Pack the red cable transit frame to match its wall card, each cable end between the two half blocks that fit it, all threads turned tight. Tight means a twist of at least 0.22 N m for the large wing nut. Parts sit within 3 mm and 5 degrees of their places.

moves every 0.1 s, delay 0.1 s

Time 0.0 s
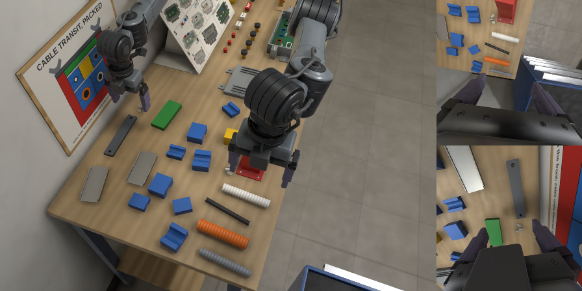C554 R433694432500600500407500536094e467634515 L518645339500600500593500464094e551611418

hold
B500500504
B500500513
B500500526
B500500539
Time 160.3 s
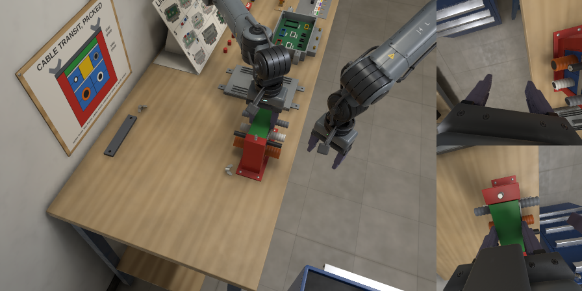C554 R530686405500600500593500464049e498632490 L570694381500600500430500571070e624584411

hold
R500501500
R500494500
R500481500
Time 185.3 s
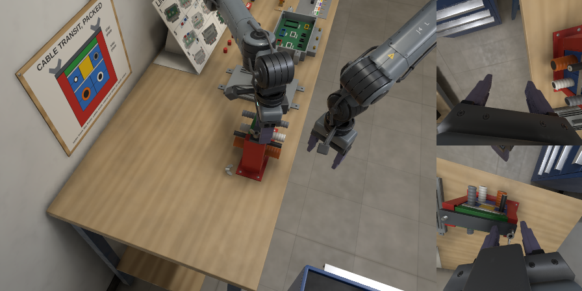C554 R529677387500600500507500400046e502626473 L570694381500600500430500571070e624584411

R504499473
R494500478
R475500485
R462499493
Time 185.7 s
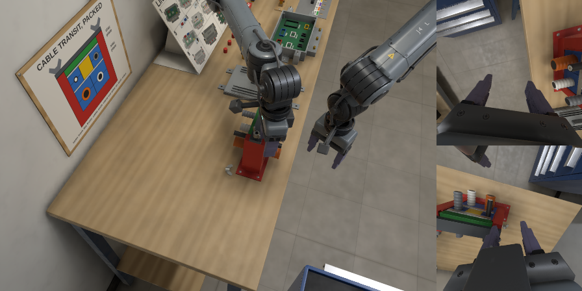C554 R528677378500600500507500400046e504622466 L570694381500600500430500571070e624584411

R466500505
R481501516
R497501521
R506501521
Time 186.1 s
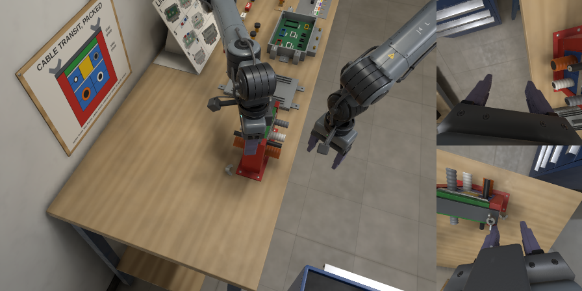C554 R517677382500600499507499400046e499626471 L570694381500600500430500571070e624584411

R524501515
R538501507
R534501495
R519500485
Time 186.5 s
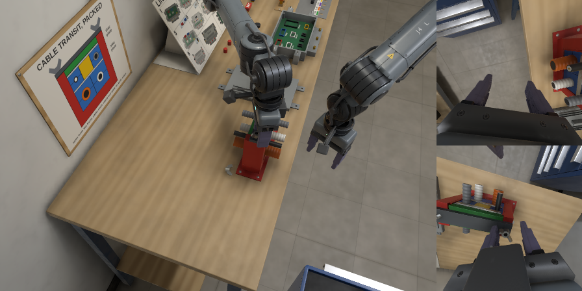C554 R528677386500600500507500400046e501626473 L570694381500600500430500571070e624584411

R504499479
R494499479
R476499484
R462499493
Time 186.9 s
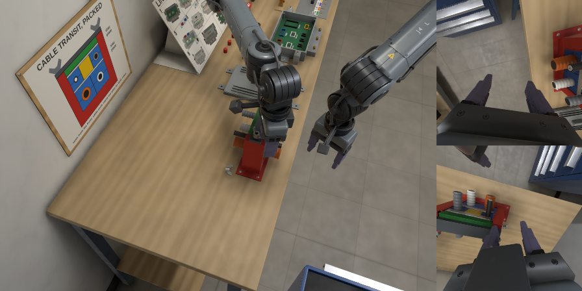C554 R529677378500600500507500400046e504622466 L570694381500600500430500571070e624584411

R465500506
R480501516
R497502521
R506501521
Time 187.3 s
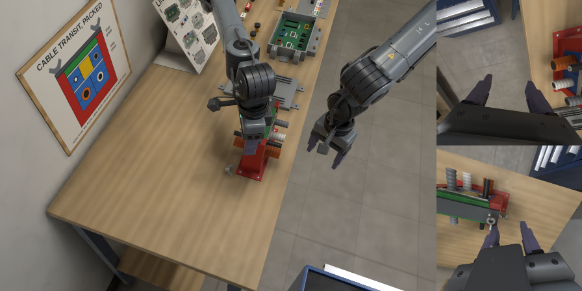C554 R517677381500600499507499400046e499625469 L570694381500600500430500571070e624584411

R524501515
R538501506
R534501495
R519500485
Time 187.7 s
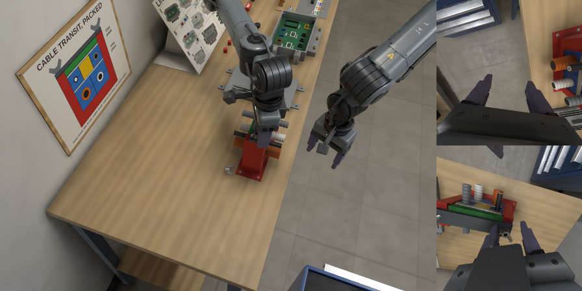C554 R529678385500600500507500400046e502626472 L571694381500600500430500571070e624584411

R504499479
R494499479
R476499484
R462499493
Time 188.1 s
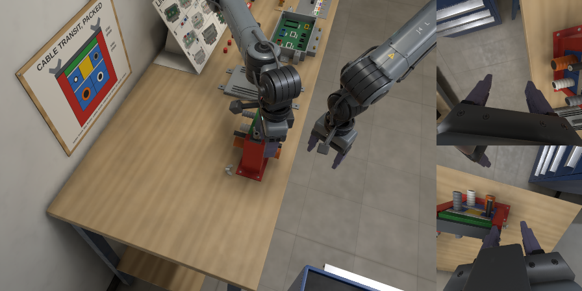C554 R529678378500600500507500400046e504622465 L570694381500600500430500571070e624584411

R465500505
R480501516
R497501521
R506501521
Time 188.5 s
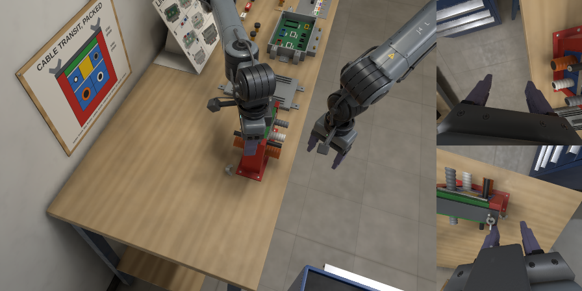C554 R517677381500600499507499400046e499625469 L570694381500600500430500571070e624584411

R524502516
R539501507
R535500495
R518500484
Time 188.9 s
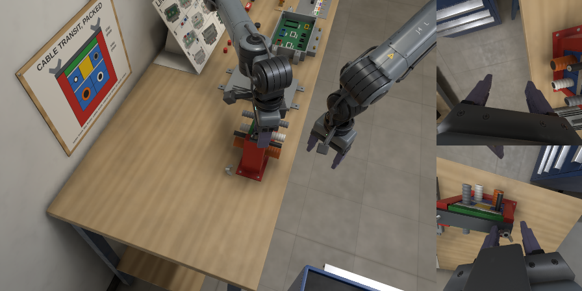C554 R530678385500600500507500400046e503626472 L571694381500600500430500571070e624584411

R503500479
R494499479
R476499485
R462499493
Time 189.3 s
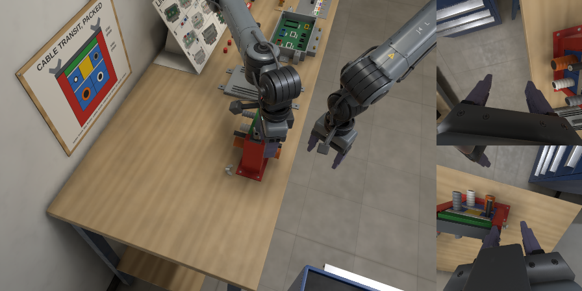C554 R527678378500600500507500400047e503622465 L571694381500600500430500571070e624584411

R466500505
R480501515
R497502522
R506502521
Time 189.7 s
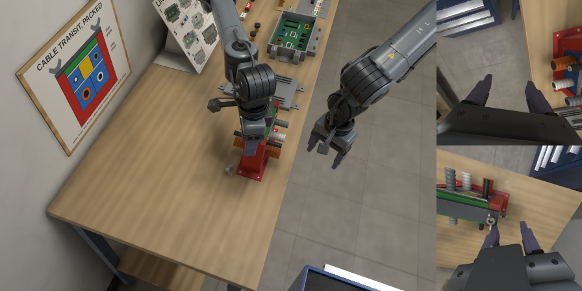C554 R517678381500600499507499400046e499625469 L570694381500600500430500571070e624584411

R523501515
R538501507
R535500495
R518500485
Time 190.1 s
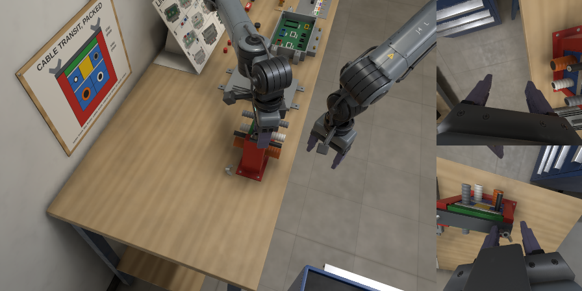C554 R530678386500600500507500400046e503626472 L571694381500600500430500571070e624584411

R503499479
R493499479
R476499484
R462499492
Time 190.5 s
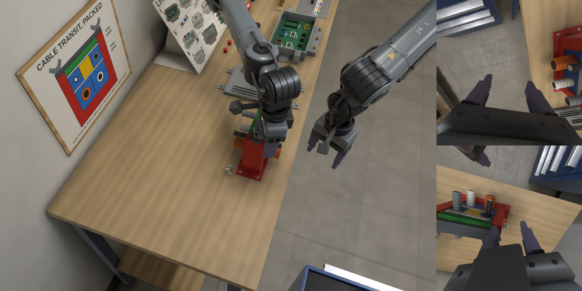C554 R528678378500600500507500400046e503622465 L571694381500600500430500571070e624584411

R466500505
R480501516
R497501521
R504501521
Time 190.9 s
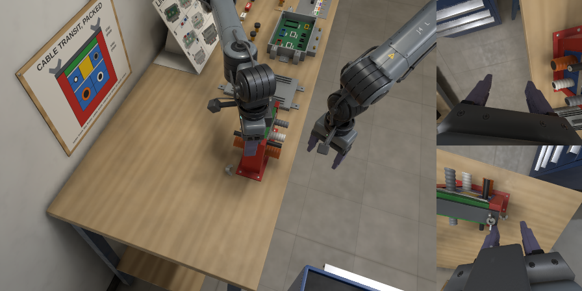C554 R517678381500600500506500400046e499625469 L570694381500600500430500571070e624584411

R513499515
R519496506
R516496501
hold
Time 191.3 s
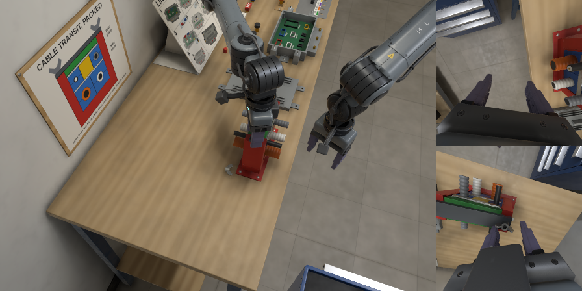C554 R523677386500600500507500400046e500627474 L570694381500600500430500571070e624584411

R501499500
hold
hold
hold
R500500502500500500492
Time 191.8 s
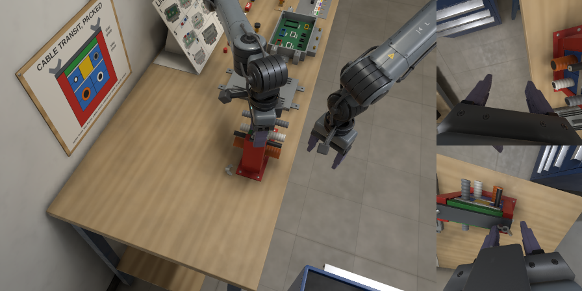C554 R524677386500600500507500400046e501627474 L570694381500600500430500571070e624584411

R499500503
R499501504
R499500504
R500500503500500500492
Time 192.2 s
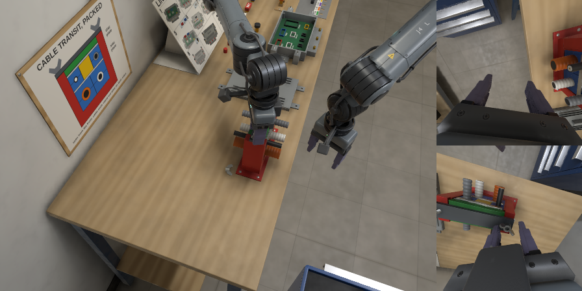C554 R523677388500600500507500400038e501627475 L570694381500600500430500571070e624584411

R500500502
R500500502500500500492
R500500502500503500500
R500500501500522500492
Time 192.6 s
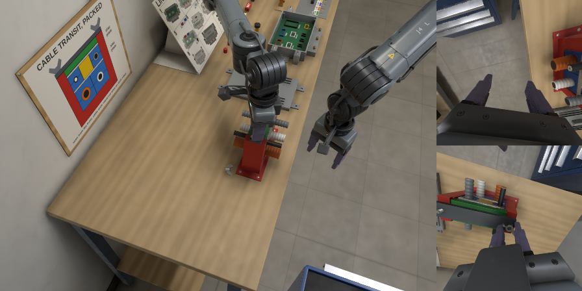C554 R523677389500600500506500400024e501628476 L570694381500600500430500571070e624584411

R500500501500542500500
R500500501500550499493
R500500500500552499500
R500501500500552500497
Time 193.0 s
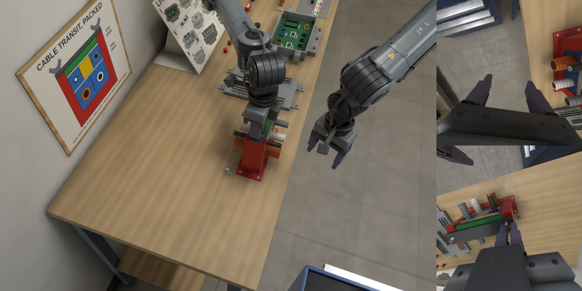C554 R523677389500600499440500420011e500628476 L570694381500600500430500571070e624584411

R500501500500549500500
R500501501500531500500
R500500501501512500500
hold
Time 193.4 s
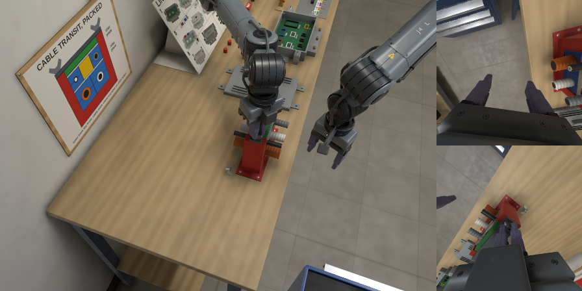C554 R523677389500600500411500454011e499628475 L570694381500600500430500571070e624584411

R500500501500503500500
hold
R500500501500503500540
R500500501501502500540
R500500501501502500540
